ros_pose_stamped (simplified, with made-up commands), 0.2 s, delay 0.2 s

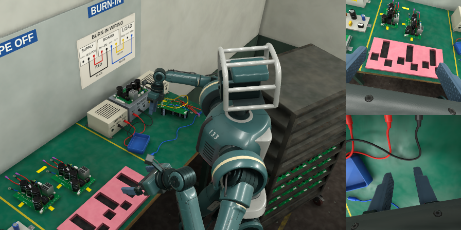R 329 -525 892, 15 19 -97, -42 -88 -23, 33. L 385 215 1185, 63 -50 -59, -62 -78 -1, 110. Base. Camera 364 1038 2116, -7 -78 -62, -100 4 6
right_pose: {position: {x: 0.3287, y: -0.5251, z: 0.8919}, orientation: {x: -0.967, y: 0.224, z: -0.051, w: 0.107}}
right_gripper: {position: 0.0325}
left_pose: {position: {x: 0.3854, y: 0.2150, z: 1.1848}, orientation: {x: 0.841, y: -0.297, z: 0.428, w: 0.145}}
left_gripper: {position: 0.1100}
base: {forward: 0.0000, left: 0.0000, turn_left: 0.000}

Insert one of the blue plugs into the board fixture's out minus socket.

right_pose: {position: {x: 0.3318, y: -0.4033, z: 0.8922}, orientation: {x: -0.987, y: 0.000, z: -0.095, w: 0.131}}
right_gripper: {position: 0.0365}
left_pose: {position: {x: 0.3854, y: 0.2151, z: 1.1848}, orientation: {x: 0.841, y: -0.297, z: 0.428, w: 0.145}}
